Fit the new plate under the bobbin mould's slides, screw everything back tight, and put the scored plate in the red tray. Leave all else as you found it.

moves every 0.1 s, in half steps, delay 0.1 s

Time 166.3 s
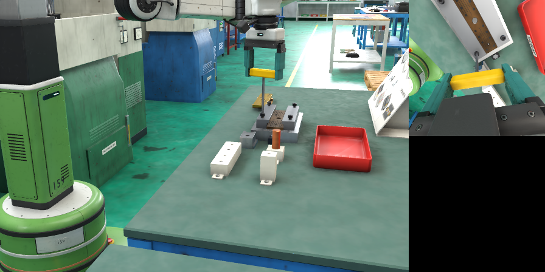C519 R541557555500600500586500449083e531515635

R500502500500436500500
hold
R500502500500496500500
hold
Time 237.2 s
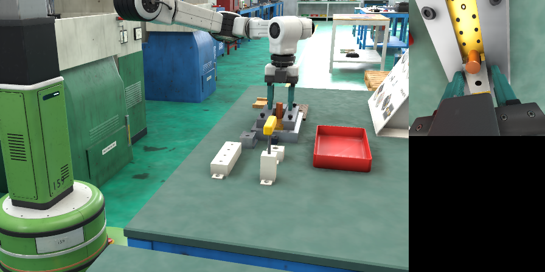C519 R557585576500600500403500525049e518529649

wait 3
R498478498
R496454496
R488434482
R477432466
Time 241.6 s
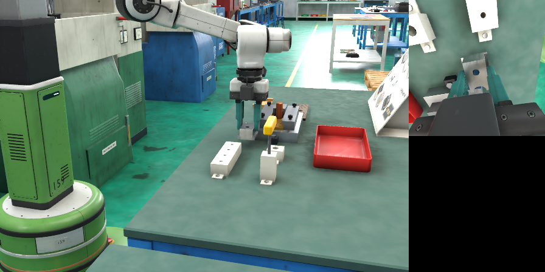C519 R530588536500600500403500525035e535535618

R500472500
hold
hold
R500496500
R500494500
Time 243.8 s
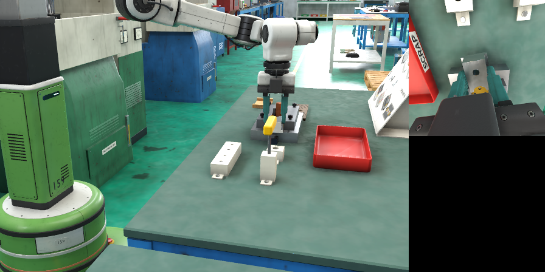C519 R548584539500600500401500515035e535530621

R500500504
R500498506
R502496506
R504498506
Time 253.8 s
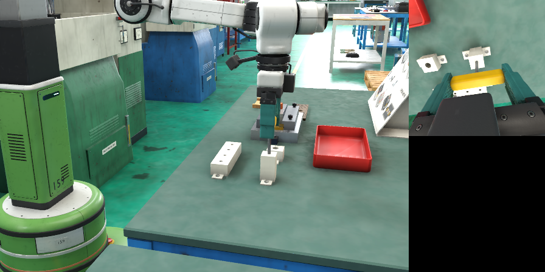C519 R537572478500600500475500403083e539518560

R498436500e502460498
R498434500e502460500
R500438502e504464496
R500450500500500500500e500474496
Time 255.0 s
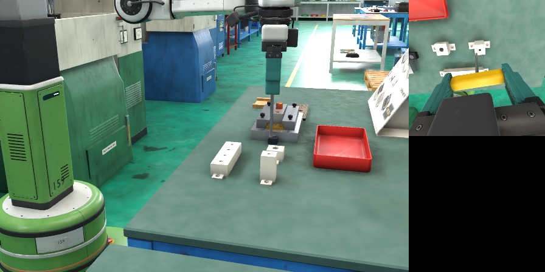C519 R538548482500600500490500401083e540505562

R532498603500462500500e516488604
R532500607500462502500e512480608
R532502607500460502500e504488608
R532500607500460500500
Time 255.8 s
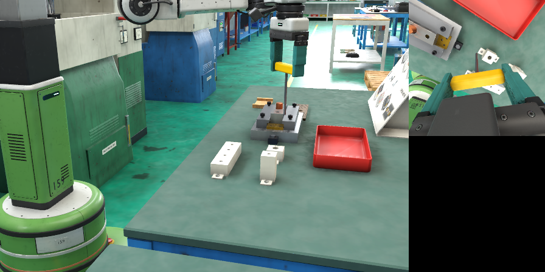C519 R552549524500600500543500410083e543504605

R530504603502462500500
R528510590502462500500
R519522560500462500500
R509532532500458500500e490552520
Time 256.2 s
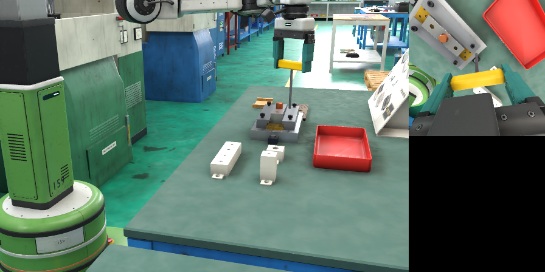C519 R559550547500600500570500429083e537506624

R504526512502446500500e498540502
R502510502500432500500e498500504
R500498500500426500500e500488502
R500496500500428500500
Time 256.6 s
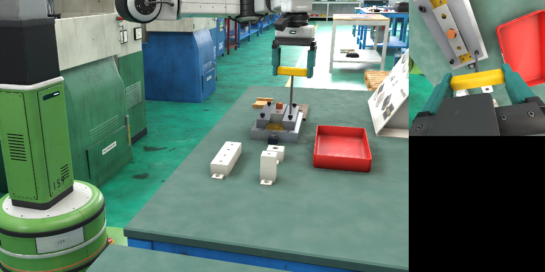C519 R560555550500600500594500465083e536512627

R500500500500456500500
R500496500500484498500
hold
R500500500500500500500
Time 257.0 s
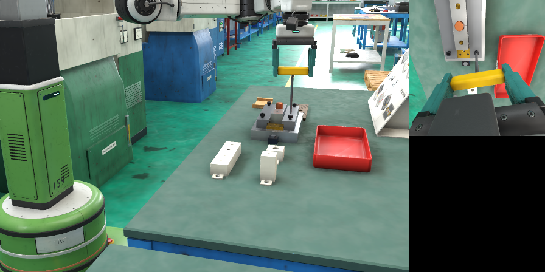C519 R560555550500600500600500492083e536511627

hold
R498504498
R498510496
R500512498500508500500
R500510500500520500500
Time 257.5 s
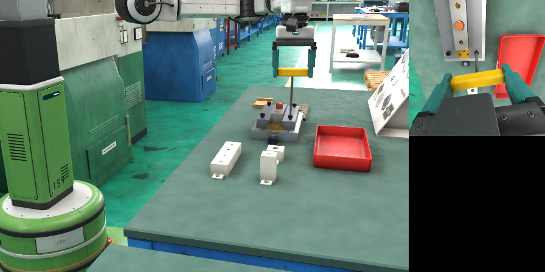C519 R560556549500600500600500492083e536512627

R498508500500554500500e498500504
R498504500500586500500e500490500
R498504500500602502500
R500504500500606502500
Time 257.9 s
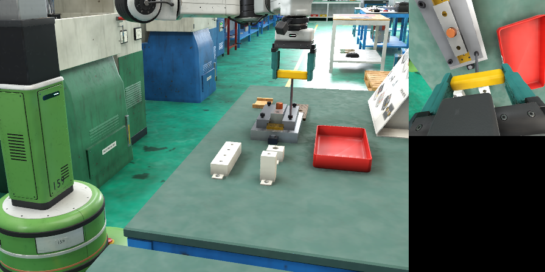C519 R560557550501600500590500456083e536512627

R498504500500606500500e498500504
R498504500500606500500
R498504500500606500500
R500504500500606502500
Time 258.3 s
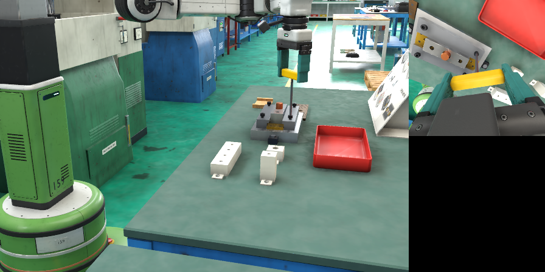C519 R560557550501600500541500409083e536511627

R500504500500606502500
R498504500500606500500
R498504500500606500500
R500504500500606500500
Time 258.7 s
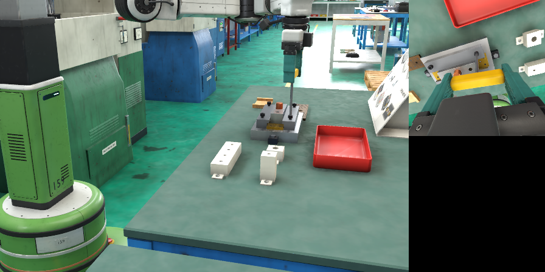C519 R560557550500600500456500410083e536512627

R500504500500606500500e500498500
R500504500500606500500
R500504500500606500500
R500504500500606500500e500498500
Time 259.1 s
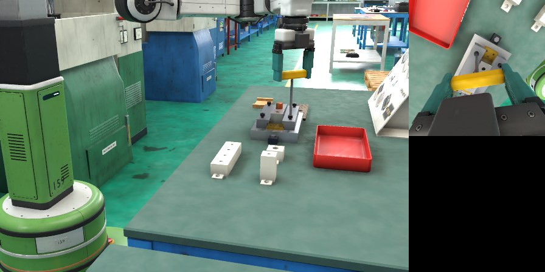C519 R560557550500600500409500459083e536512627

R500504500500606500500
R500504500500606500500
R500504500500606500500
R500504500500606500500
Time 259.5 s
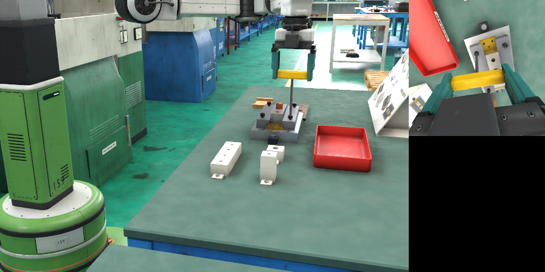C519 R560557550500600500411500545083e536512627

R500504500500606500500
R500504500500606500500
R500504498500606500500e500500500
R500504498500606500500
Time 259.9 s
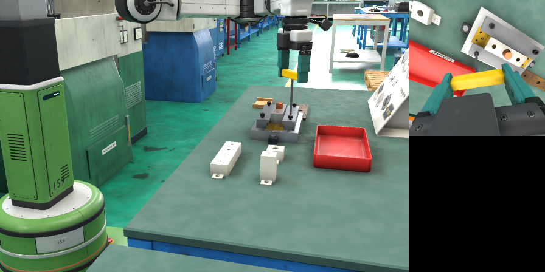C519 R560557550500600500459500591083e536513627

R500504500498606502500e500494500
R500504500498606502500
R498504500498606500500
R498502498500598500500
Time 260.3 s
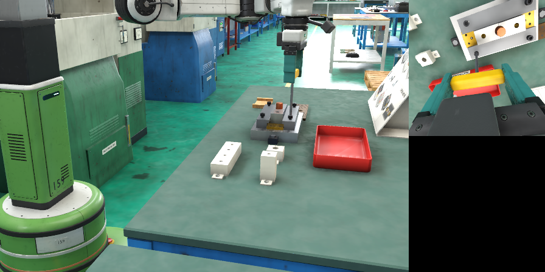C519 R560557550500600500545500589083e536511627

R500492498500550500500
R500484500500492500500
R498484500498442500500
R500492500498408500500
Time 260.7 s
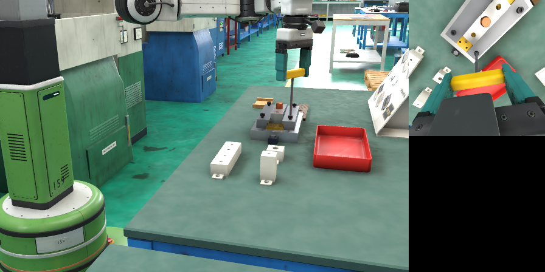C519 R560556550500600500574500567083e536511627

R500498500500394500500
R500500500500394500500e500492500
R498500500500394500500
R498498502500392500500e500492500
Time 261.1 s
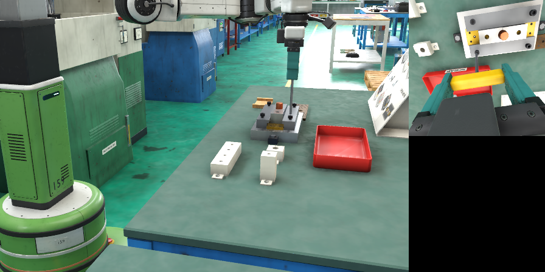C519 R560555549500600500510500599083e536512627

R500500500500392500500
R500498500500392500500
R498500500500392500500e500502500
R498500500500392500500
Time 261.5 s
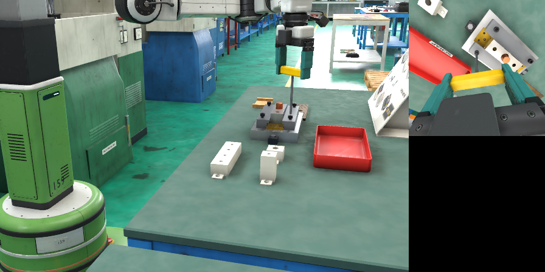C519 R560555550500600500435500576083e536512627

R500498500500392500500
R500498500500392500500e500502500
R498498500500394500500
R498498500500394500500e500500500
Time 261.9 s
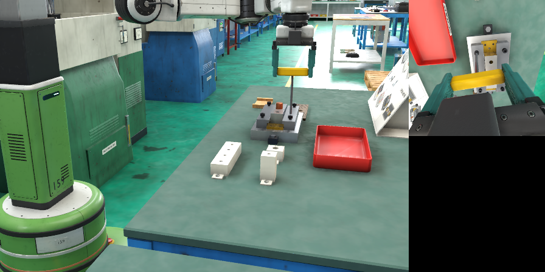C519 R560555550500600500401500516083e536512627

R500500498500392500500
R500500500500392500500e500492500
R500500500500392500500e500486502
R500498500498392500500
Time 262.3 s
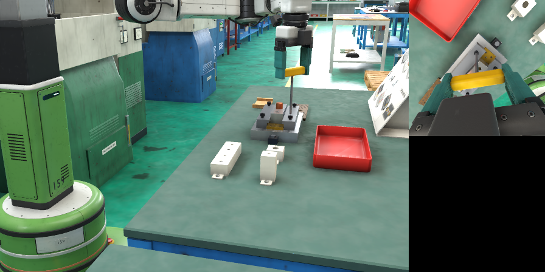C519 R560555549500600500427500432083e536512627

R500500498498392500500e500498500
R500498500500392500500
R500498500500392500500
R500500500500392500500e500504500
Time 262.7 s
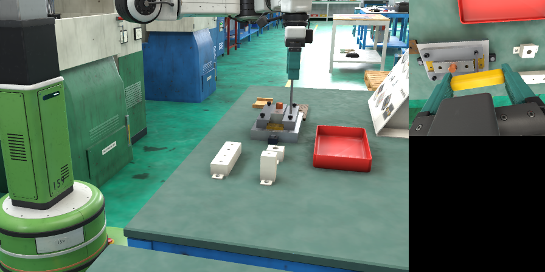C519 R560555549500600500498500400083e536511627

R498500500500392500500
R500498500500392500500e500502500
R500498500498392500500
R500498500500400500500e500502500
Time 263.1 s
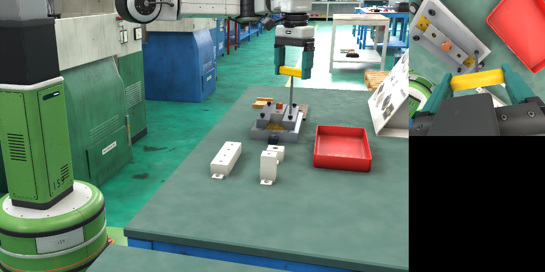C519 R560555549500600500564500423083e536512627

R500500500500438500500
R500498500500478500500
R500498500500496500500
hold
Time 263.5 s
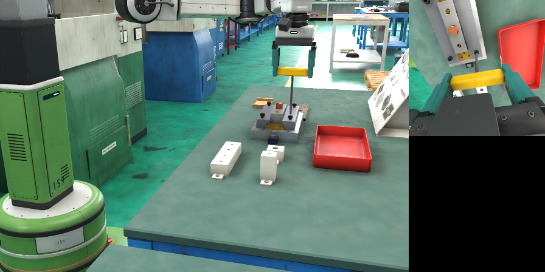C519 R560555549500600500596500471083e536513627

R498500500
R498504500e500496500
R500510500e498492506
R500512500500508500500e498494506
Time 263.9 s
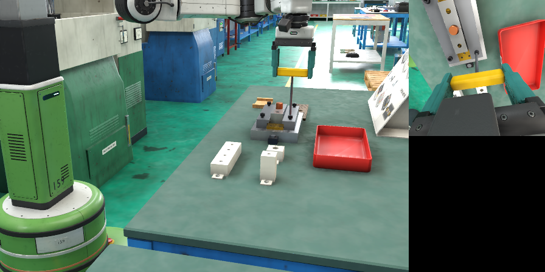C519 R560555549500600500596500471083e536512627

R500512500500522500500e498498506
R500506500500556500500
R500502500500590500500
R498504500500606500500e500498500
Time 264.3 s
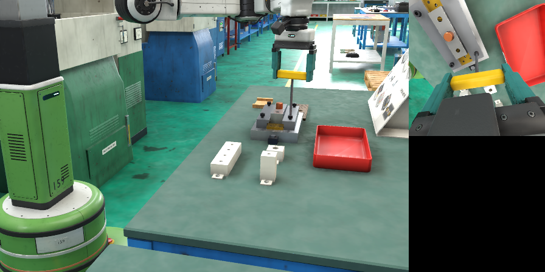C519 R560557550500600500588500452083e536511627

R498504500500608500500
R500504500500608500500e500512498
R500504500500610502500
R500504500500610502500
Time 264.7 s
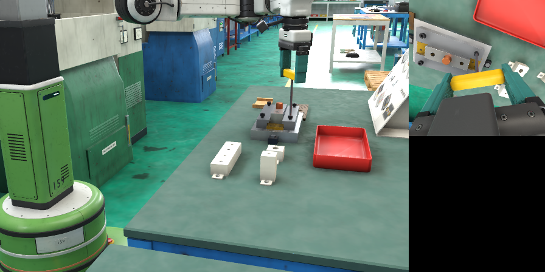C519 R560557550500600500528500404083e536512627

R498504500500610500500e500498500
R498504500500610500500
R500504500500610500500
R500504500500610502500e500498500
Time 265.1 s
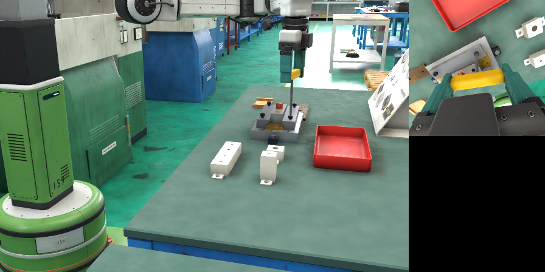C519 R560557550500600500440500420083e536512627

R500504500500610500500
R498504500500610500500
R500504500500610500500
R500504500500610500500
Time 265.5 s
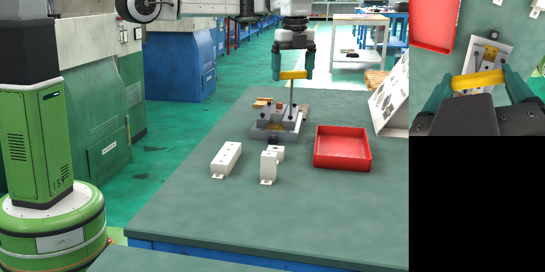C519 R560557550500600500402500478083e536512627

R500504500500610500500
R500504500500610500500
R500504500500610500500e500498500
R500504500500610502500
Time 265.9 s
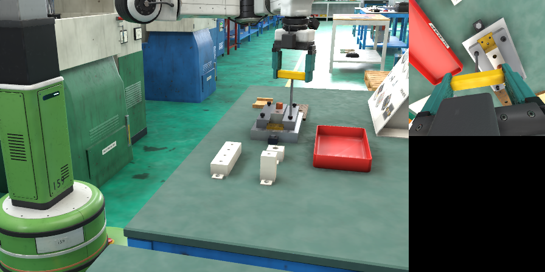C519 R560557550500600500423500564083e536512627

R500502500500610502500
R500502500500610500500e500496500
R500504500500608500500
R500504500500608500500
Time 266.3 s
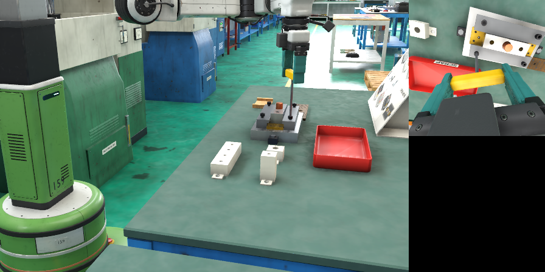C519 R560557550500600500494500600083e536512627

R500502500500610500500
R500504500500610500500
R500502500500600500500
R500492500500552500500
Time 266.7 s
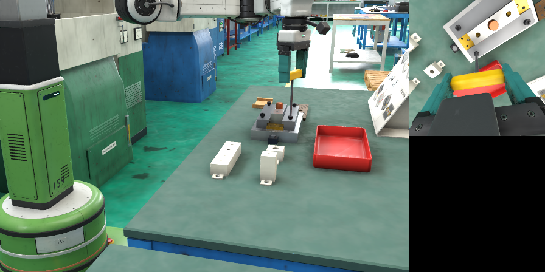C519 R560558550500600500567500574083e536512627

R500484500500494500500
R500484500500442500500
R500494500500408500500e500498500
R500498500500396500500
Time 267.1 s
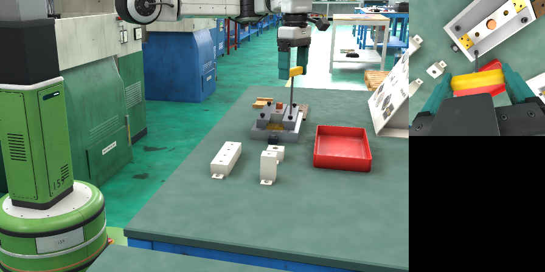C519 R560555550500600500556500583083e536512627

R500498500500394500500e500500500
R498500500500392500500
R498498500500392500500
R498500500500392500500e500502500
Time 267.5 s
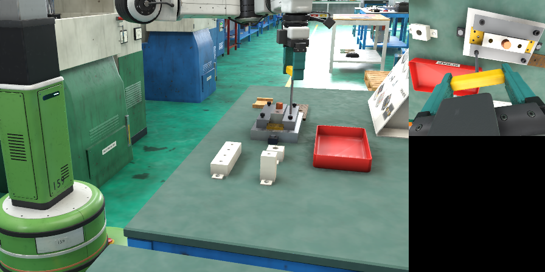C519 R560555550500600500479500598083e536512627

R500500500500392500500e500484502
R500498500500392500500
R500498500500392500500e500498500
R498498500500394500500
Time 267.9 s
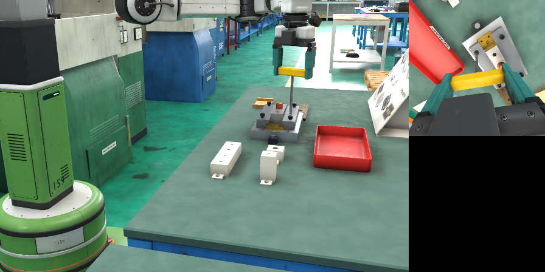C519 R560555550500600500415500552083e536511627

R498500500500394500500e500496500
R500500500500392500500
R500498500500392500500
R498500500500392500500e500502500
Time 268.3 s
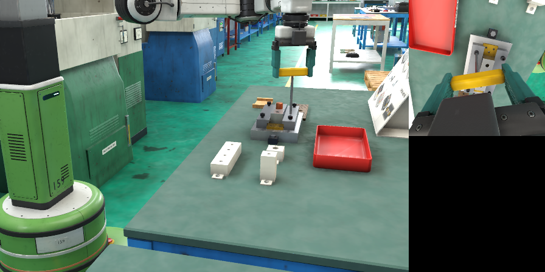C519 R560555550500600500403500475083e536511627

R498500500500392500500
R500498500500392500500
R500500498500392500500e500506500
R500498498500392500500e500492502
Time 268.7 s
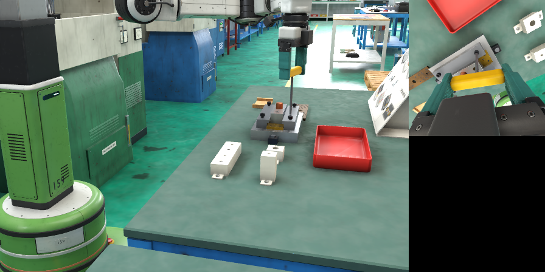C519 R560555550500600500451500413083e536513627

R500498500500392500500e500486502
R500498500500392500500
R500500500500392500500e500496500
R500500500500392500500
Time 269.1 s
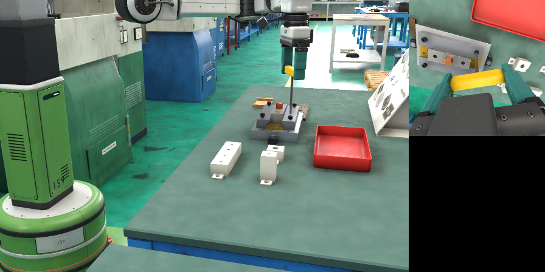C519 R560555550500600500519500402083e536511627

R500498500500392500500
R500498500498392500500e500506498
R500500500500400500500
R500500500500438500500
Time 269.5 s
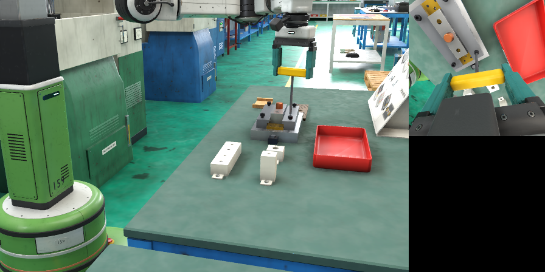C519 R560555550500600500584500446083e536512627

R500500498500478498500
R498498500500496498500
hold
R500498500
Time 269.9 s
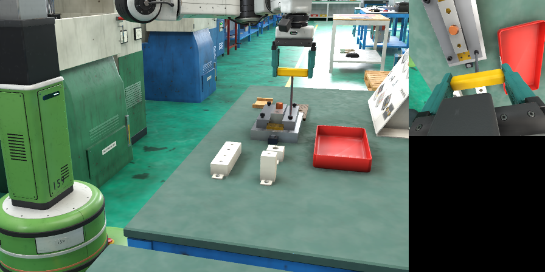C519 R560555550500600500596500472083e536512627

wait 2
R500502500
R500508500
R500512500500508500500
R498512500500520500500e500500500
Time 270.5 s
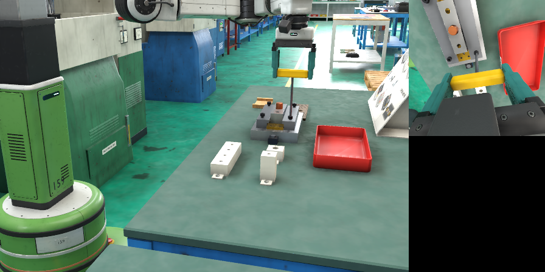C519 R560556549500600500596500472083e536513627

R498508500500556500500e500496500
R500502500500590500500e500496500
R500502500500606502500
R498502500500608500500e500496500
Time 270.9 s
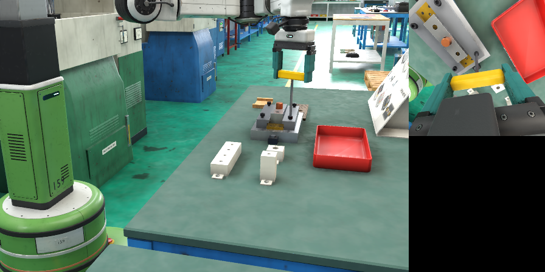C519 R560558550500600500578500437083e536513627

R498502500500610500500
R498502500500610500500
R500502500500608502500e500496500
R500502500500608500500
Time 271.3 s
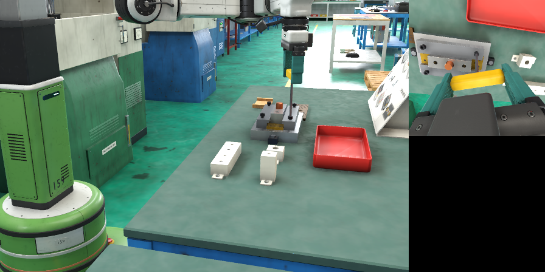C519 R560558550500600500497500400083e536512627

R498502500500610500500
R500502500500610500500
R500502500500608500500
R500502500500608500500
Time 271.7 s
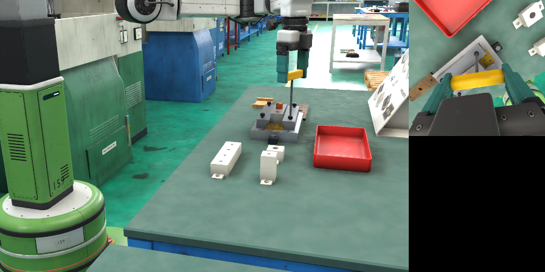C519 R560558550500600500432500426083e536512627

R500502500500610500500
R500502500500610500500e500496500
R500502500500608500500
R500502500500608500500
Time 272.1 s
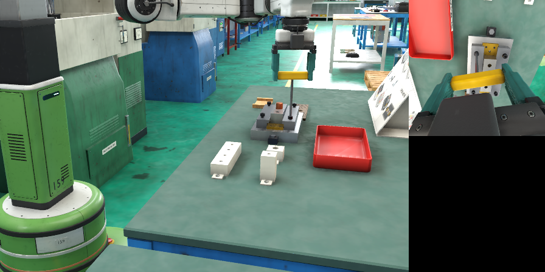C519 R560558550500600500400500509083e536512627

R500502500500610500500e500496500
R500502500500610500500
R500502500500608500500
R500502500500608500500
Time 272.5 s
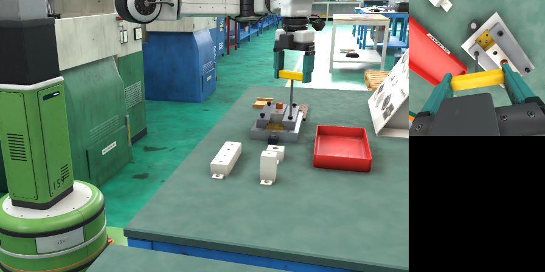C519 R560558550500600500438500579083e536511627

R500502500500610500500
R500502500500610500500
R500502500500608500500
R500502500500608500500
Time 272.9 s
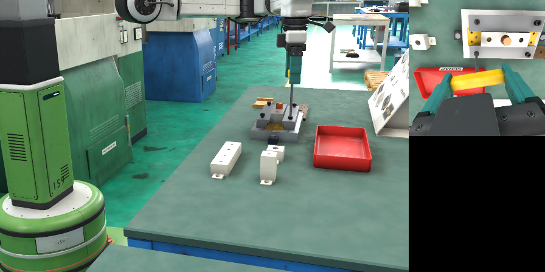C519 R560558550500600500515500599083e536512627

R500502500500610500500e500496500
R500500500500600500500
R500490500500550500500
R500482500500492500500
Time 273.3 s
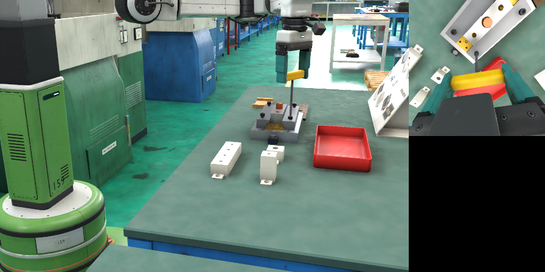C519 R560558550500600500577500564083e536512628

R500482500500442500500
R500494500500408500500e500500500
R500500500500394500500e500498500
R498500500500394500500
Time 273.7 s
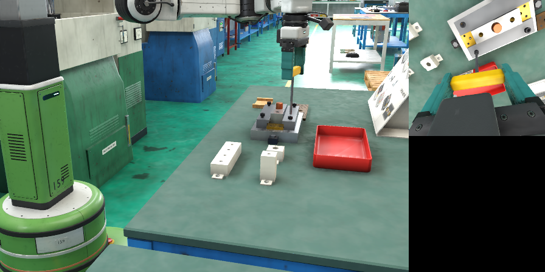C519 R560555550500600500539500592083e536511627

R498500502500394500500e500498500
R500498500500392500500
R500498500500392500500
R500498500500392500500e500502500
